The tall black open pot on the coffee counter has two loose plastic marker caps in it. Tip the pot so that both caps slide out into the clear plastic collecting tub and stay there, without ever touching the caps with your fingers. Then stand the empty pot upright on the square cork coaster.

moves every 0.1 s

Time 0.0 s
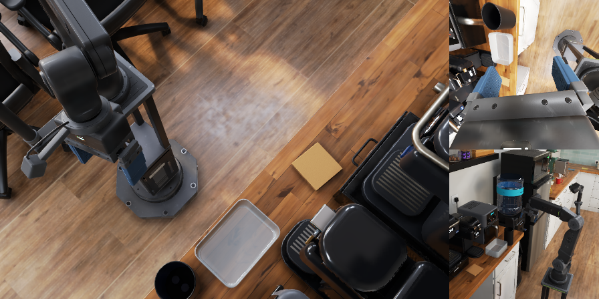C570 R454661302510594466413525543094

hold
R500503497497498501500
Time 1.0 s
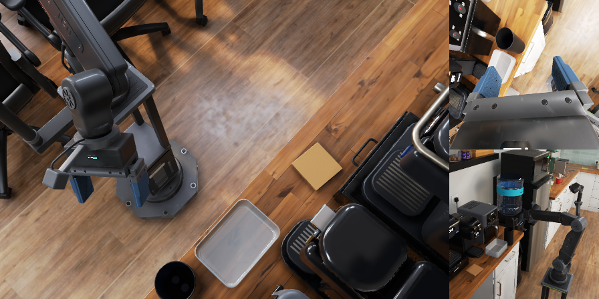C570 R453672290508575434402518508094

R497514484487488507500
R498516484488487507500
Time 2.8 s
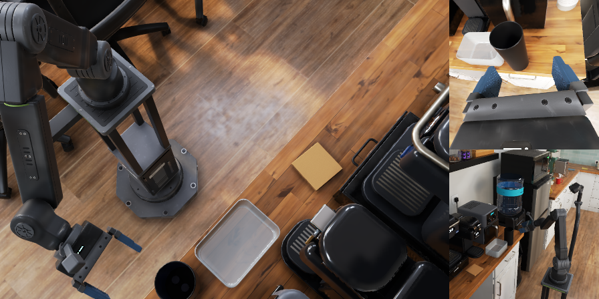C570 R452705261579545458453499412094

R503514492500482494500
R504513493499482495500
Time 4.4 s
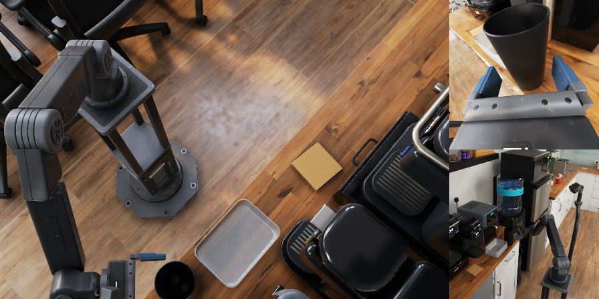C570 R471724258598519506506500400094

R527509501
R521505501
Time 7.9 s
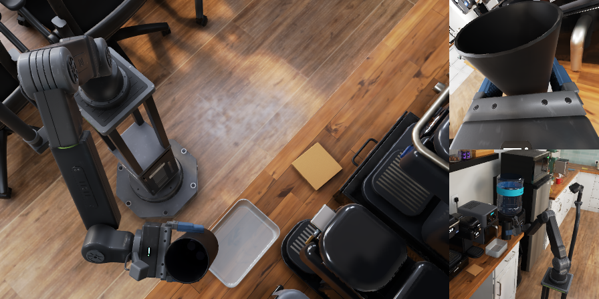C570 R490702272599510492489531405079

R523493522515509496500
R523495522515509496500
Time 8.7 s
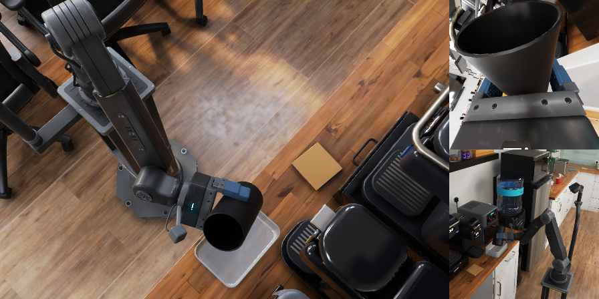C570 R510701291595507469474571434079

R524510523515509496500
R524513522515508496500
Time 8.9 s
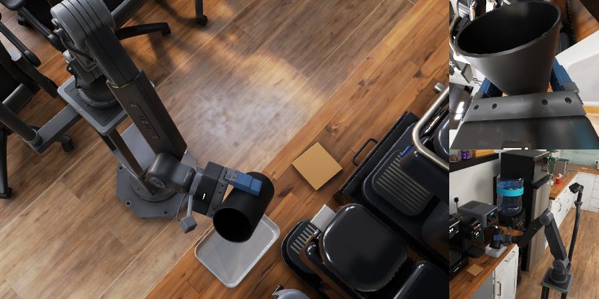C570 R516703295593508464472578444079

R524515521515508496500
R523516520515508496500
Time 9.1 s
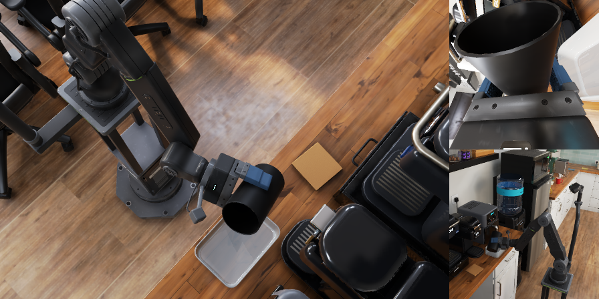C570 R521707300591509459471585455079

R520516518513508497500
R512511511508505498500
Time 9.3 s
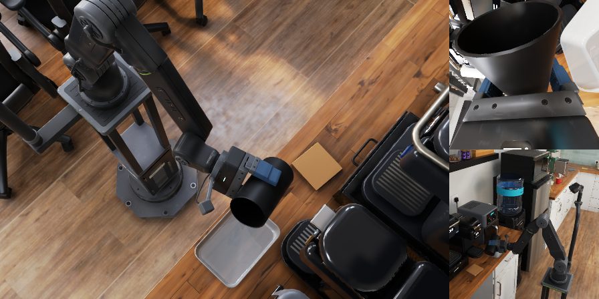C570 R525710304589511455471589466079

hold
R500500501501500500500
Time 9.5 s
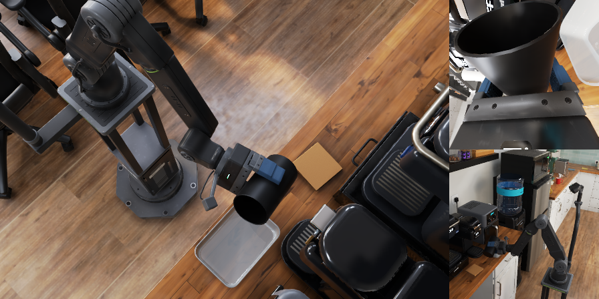C570 R526711305588512454471591469079

R500499500
hold
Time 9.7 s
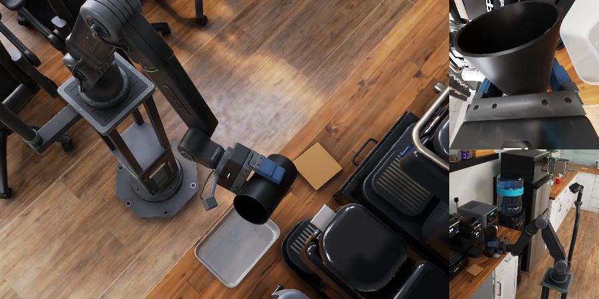C570 R526711305588512454471591469079

hold
hold
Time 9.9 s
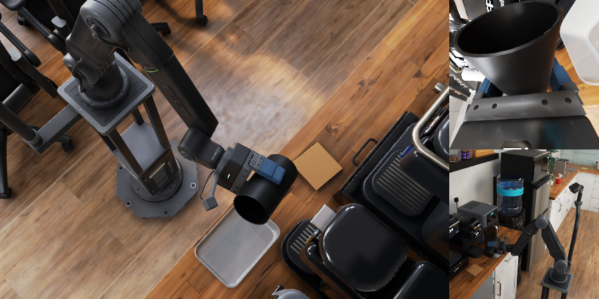C570 R526711305588512454471591469080

R500498500507501498500
R501496499514503496500
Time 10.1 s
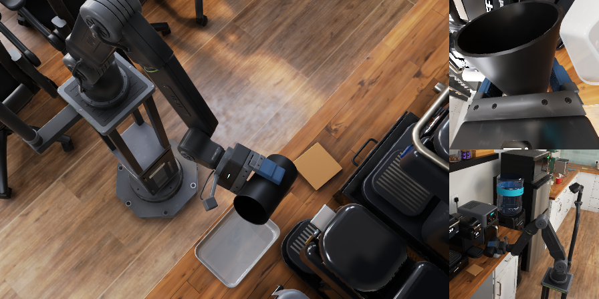C570 R526711305588513454472592472079

R502494499518504495500
R501494498518503495500
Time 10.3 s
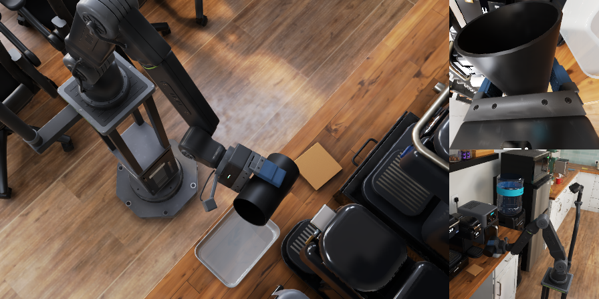C570 R527710305587516453475596485079

R500494497518503495500
R500494496519502495500
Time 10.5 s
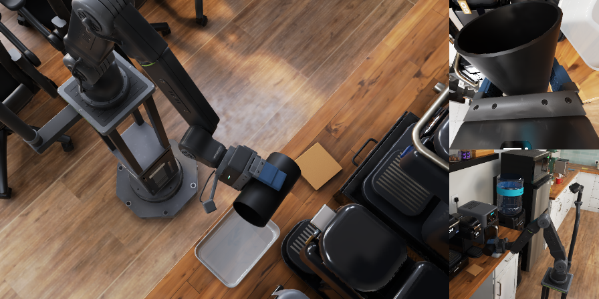C570 R527709304587519454478598499079

R500494496519502494500
R499494495518502494500
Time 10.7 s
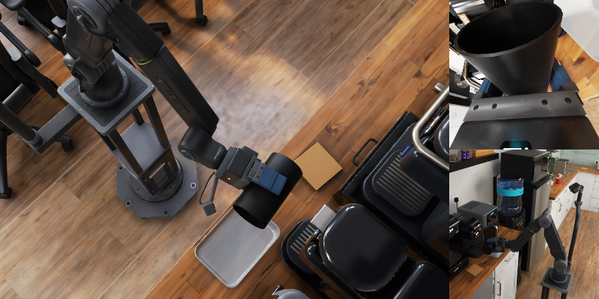C570 R527708303587522455482598513079

R498494495518502495500
R497494494519501495500
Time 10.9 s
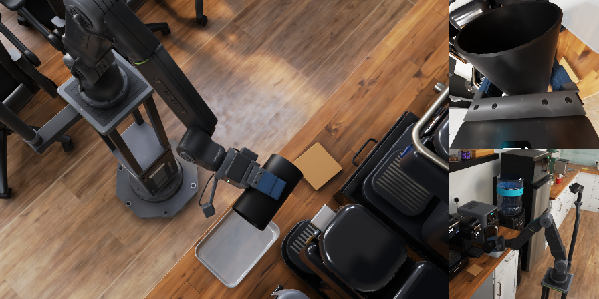C570 R526707302587524457486596526079

R497494493519501494500
R497494492518501494500
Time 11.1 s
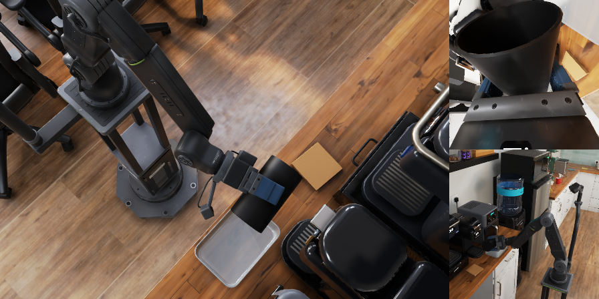C570 R526706301588526460491592539079

R496494492518500494500
R495494492518500493500
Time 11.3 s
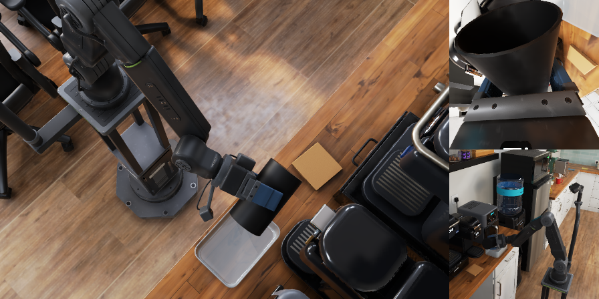C570 R525704299589527463495586551079

R494495492518500492500
R494495491518499492500
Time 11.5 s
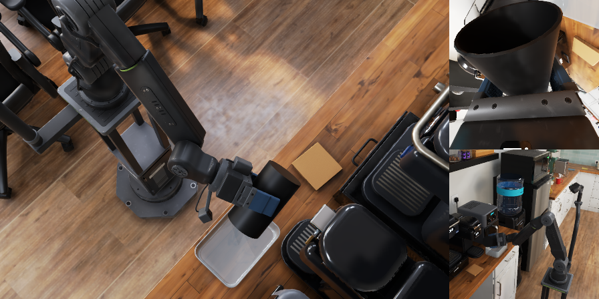C570 R524703297590527467499579561080

R494496490518499492500
R493496490518499492500
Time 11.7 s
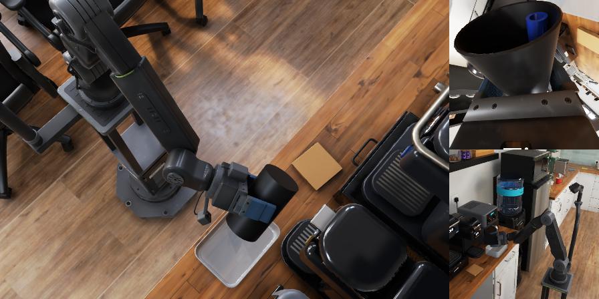C570 R523702295592525471503570571080

R493496491517498492500
R493497492514498493500
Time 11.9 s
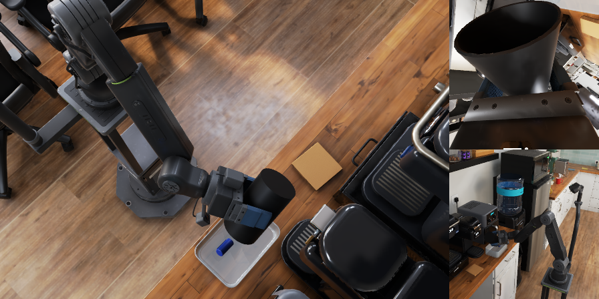C570 R521702293594523475506560580080

R494498493511499494500
R496498495508500495500
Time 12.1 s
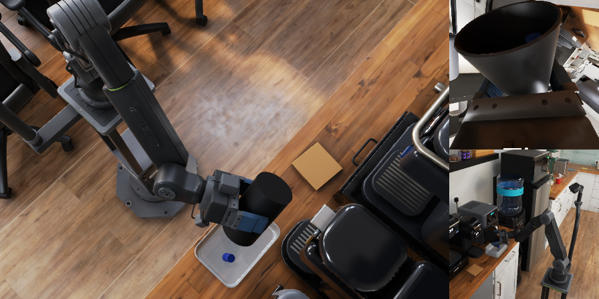C570 R520701292595521478508553584080

R498499498
R499499499501500499500
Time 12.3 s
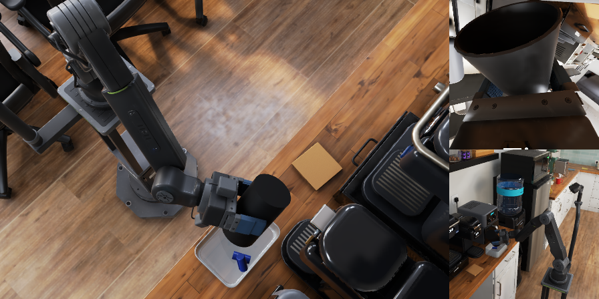C570 R519701291596519479509550586080

hold
hold
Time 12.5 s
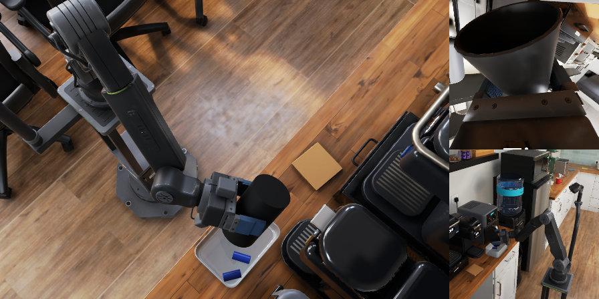C570 R519701291596519479509550586080

hold
R500500500493498502500
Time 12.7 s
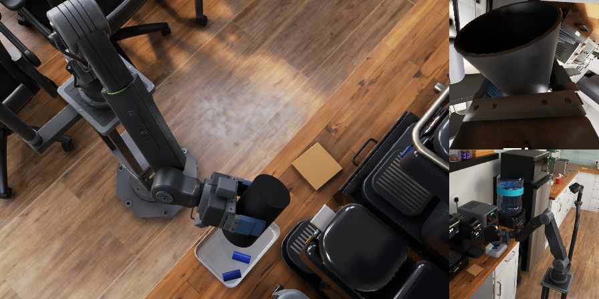C570 R519701291596519479509550586080

R500500500484497503500
R500500500476495505500
